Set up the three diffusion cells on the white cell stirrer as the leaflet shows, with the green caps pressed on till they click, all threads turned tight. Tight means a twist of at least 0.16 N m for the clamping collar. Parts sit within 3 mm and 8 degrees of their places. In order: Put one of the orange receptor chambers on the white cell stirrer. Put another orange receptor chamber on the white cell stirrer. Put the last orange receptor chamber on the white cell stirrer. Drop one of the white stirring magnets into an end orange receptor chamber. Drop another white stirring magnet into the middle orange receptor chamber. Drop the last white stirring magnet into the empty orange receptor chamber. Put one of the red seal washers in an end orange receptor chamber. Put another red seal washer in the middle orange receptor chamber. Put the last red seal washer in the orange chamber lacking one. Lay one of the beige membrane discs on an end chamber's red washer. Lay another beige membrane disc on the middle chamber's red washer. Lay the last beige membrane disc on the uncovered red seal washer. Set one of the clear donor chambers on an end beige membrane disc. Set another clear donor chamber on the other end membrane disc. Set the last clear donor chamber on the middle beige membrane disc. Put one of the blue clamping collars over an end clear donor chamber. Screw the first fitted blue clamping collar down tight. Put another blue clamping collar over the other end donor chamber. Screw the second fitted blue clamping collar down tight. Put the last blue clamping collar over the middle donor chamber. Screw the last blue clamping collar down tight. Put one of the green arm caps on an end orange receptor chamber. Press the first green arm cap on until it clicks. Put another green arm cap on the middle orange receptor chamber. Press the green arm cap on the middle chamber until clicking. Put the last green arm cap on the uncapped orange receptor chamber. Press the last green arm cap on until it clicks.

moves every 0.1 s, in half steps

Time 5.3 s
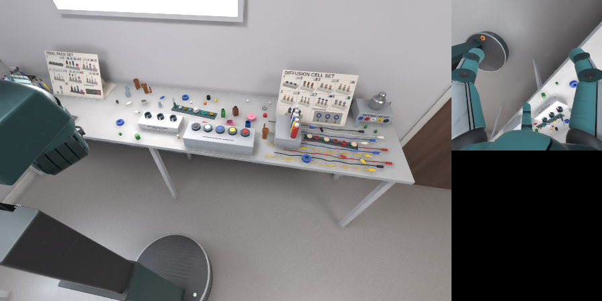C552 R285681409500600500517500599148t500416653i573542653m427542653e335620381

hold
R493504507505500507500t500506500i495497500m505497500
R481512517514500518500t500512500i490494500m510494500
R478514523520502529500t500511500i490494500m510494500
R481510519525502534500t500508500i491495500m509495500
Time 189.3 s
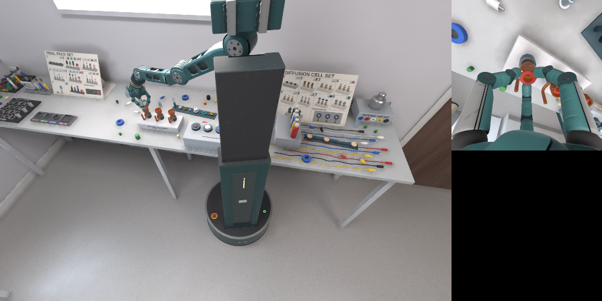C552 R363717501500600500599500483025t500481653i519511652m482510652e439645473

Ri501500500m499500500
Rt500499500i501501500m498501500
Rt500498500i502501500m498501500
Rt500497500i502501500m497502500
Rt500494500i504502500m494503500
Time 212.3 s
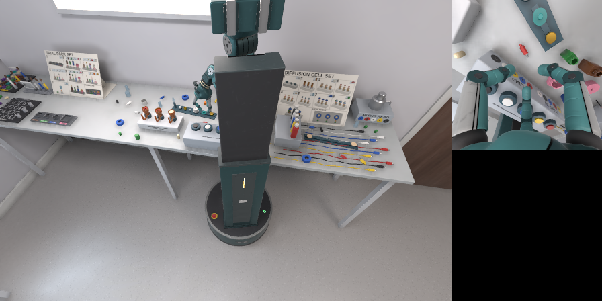C552 R458716493500600500600500509044t500469652i526515653m474515652e507684443

B499500492
B499500479
B498500462
B497500447
R502500501 B495500436
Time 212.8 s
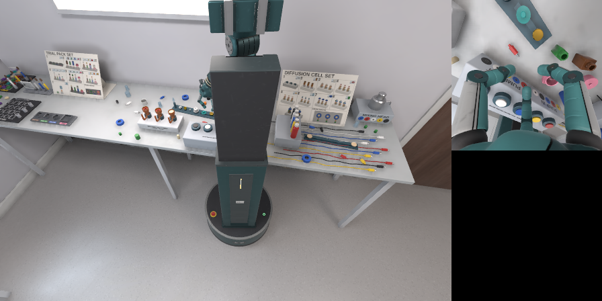C552 R466716498500600500600500497044t500469652i526515653m474515652e509684442

B495500429
B495500425
B495500424
R500500502 B495500427
B496500434
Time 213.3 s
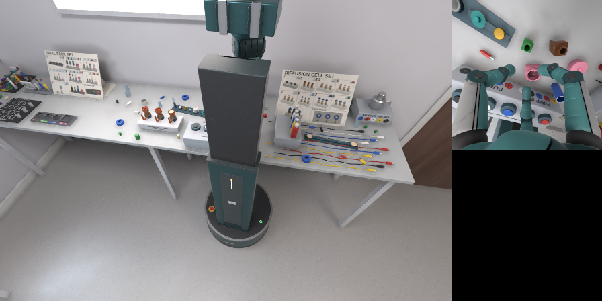C552 R486716503500600500596500471044t500469652i526515653m474515652e513684438

B497500445
B497500457
B498500473
hold
R498500498 B507500510
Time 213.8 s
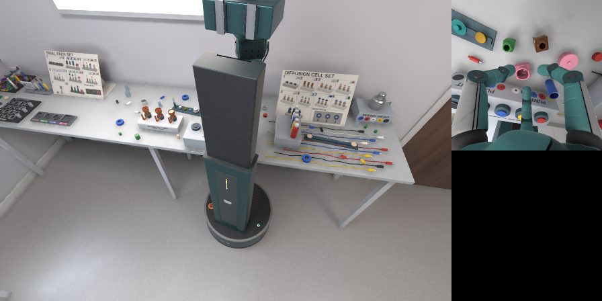C552 R495716504500600500592500461044t500469652i526515653m474515652e515684436

R498500500 B517501530
B528501548
R501502510 B533502556
B532502553
B523501540
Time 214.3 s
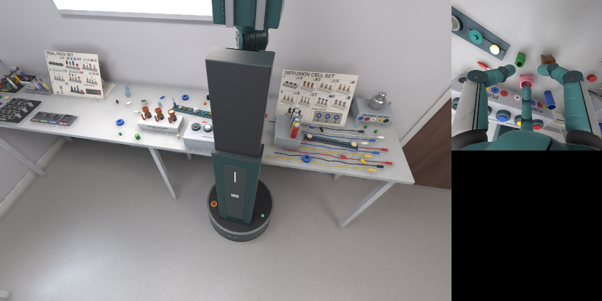C552 R486716516499600499597500477044t500469652i526515653m474515652e516684450

B511500518
hold
hold
R503498494
hold
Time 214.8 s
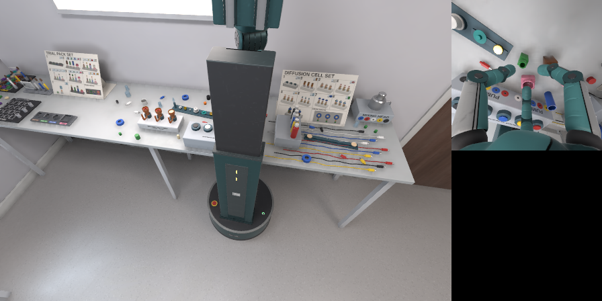C552 R485716514500600500598500479044t500469652i526515653m474515652e516684452

hold
hold
hold
hold
hold
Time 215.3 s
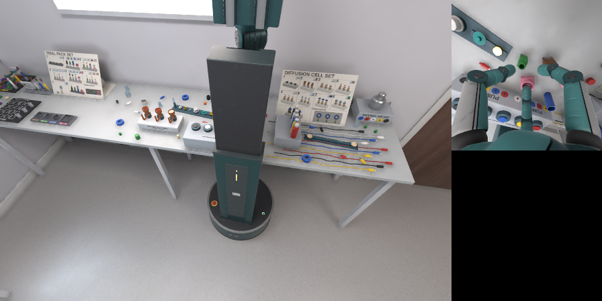C552 R485716515500600500598500478044t500469652i526515653m474515652e516684453

hold
R530498505500514500500
R560494505500530500500
R586488504500544500500
R600486503500552500500
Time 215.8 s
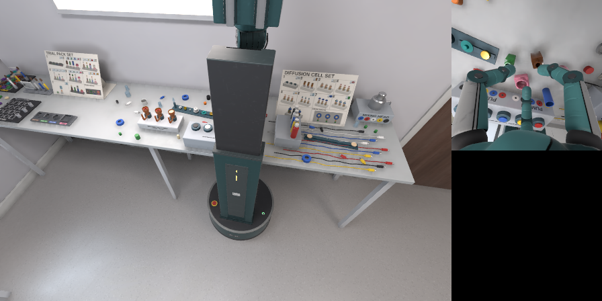C552 R498714516499600500590501457044t500469652i526515653m474515652e516683449

R614484506500560498500
R620486507498564498500
R626486507498566498500
R628484506500568498500
R631484500500568498500
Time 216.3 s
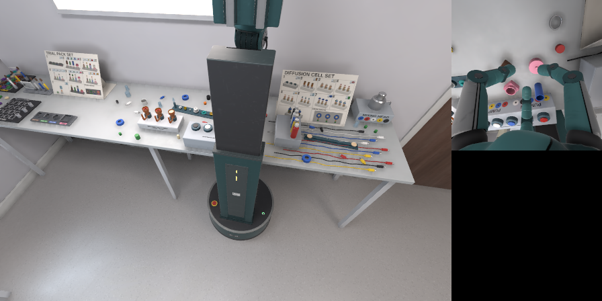C552 R529710517498600500552501415044t500469652i526515653m474515652e513683449

R631484492498568498500
R632484484498568498500
R635484478498566496500
R631486470498562496500
R630486462498560498500
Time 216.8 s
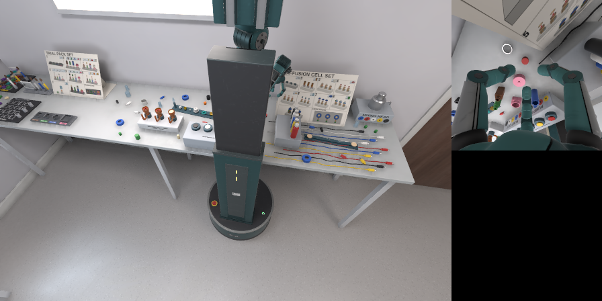C552 R563707512499600500497500400044t500469652i526515653m474515652e518684458

R627486451500560498500
R626488445500558498500
R620490437498554498500
R617490432498552498500
R615488428498550498500
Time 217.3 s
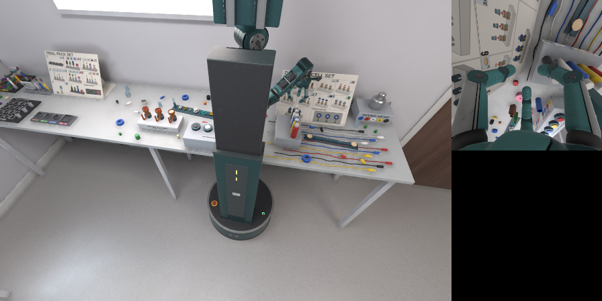C552 R594704496499600500450500413044t500469652i526515653m474515652e532682462

R615488426498548498500
R613490426498546498500
R613490426498542498500
R613490426498540498500
R613490426498538498500
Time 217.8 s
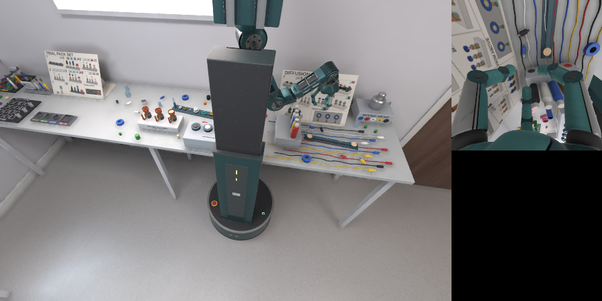C552 R622701476499600500421499439044t500469652i526515653m474515652e550676460

R613490426498534498500
R613488426500532498500
R611490426500530498500
R613490426498530498500
R609490430498528498500
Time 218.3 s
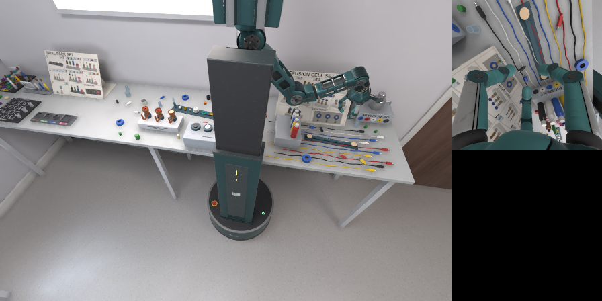C552 R651699457499600500407499463044t500469652i526515653m474515652e571664454

R602492435498524498500
R588500442498518498500
R572510454500514498500
R549522470500510496500
R530528485
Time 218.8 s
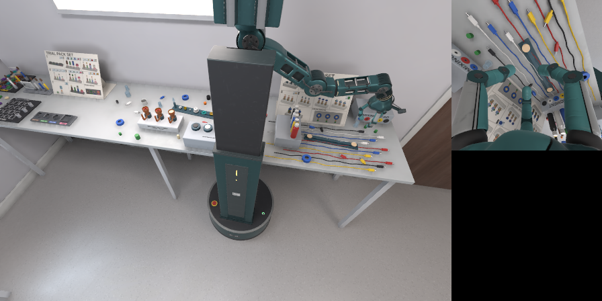C552 R669701444499600501403499477044t500469652i526515653m474515652e586646448

R512522495
hold
R500500502
hold
hold
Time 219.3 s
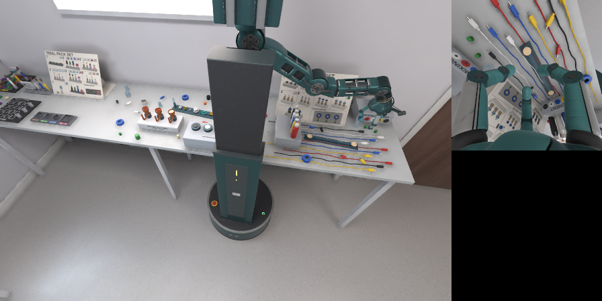C552 R670703444500600500403500477044t500469652i526515653m474515652e587644447

R500506500e502506502
R500520500e502518502
R500534502e502532500
R500544502e502540500
R500552500e502540500
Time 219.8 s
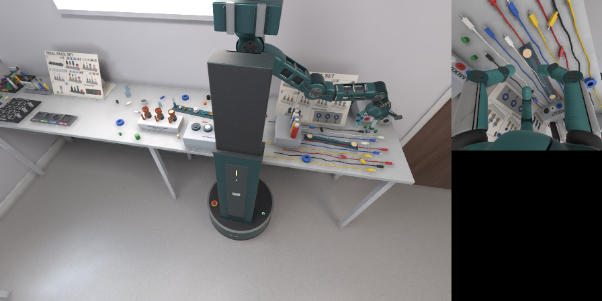C552 R670711444500600500403500477044t500469652i526515653m474515652e587650447

R500548500e502538500
R500540500e502538500
R500536500e500540500
R498536500e500540500
R498536500e500538500
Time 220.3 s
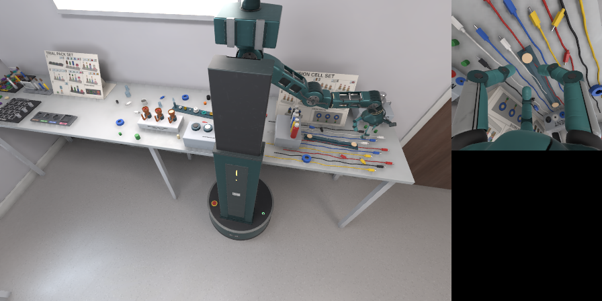C552 R670722444500600500403500477044t500469652i526515653m474515652e587660447

R500534500e502536500
R500538500e502538500
R500538500e502538500
R500538500e502538500
R500536500e502538500
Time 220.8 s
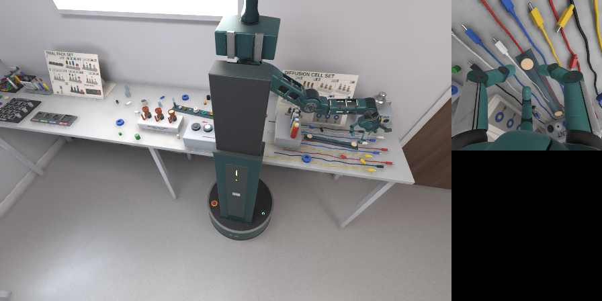C552 R670732444500600500403500477044t500469652i526515653m474515652e588670447

R500538500e502540500
R500534500e500542500
R500528500e500542500
Re500526500
hold
